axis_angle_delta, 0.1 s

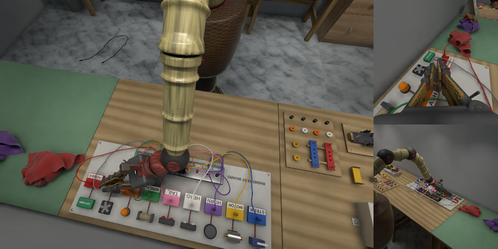R 811 -211 69, 39 -79 -47, -90 -45 1, 8. Base. Camera 817 70 680, -41 -9 -91, -18 98 -1

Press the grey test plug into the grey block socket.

position: 0.1 -0.1 -0.1; rotation: 0.93 0.25 0.28 2.0; gripper: 0.0
base: 0.0 0.0 0.0
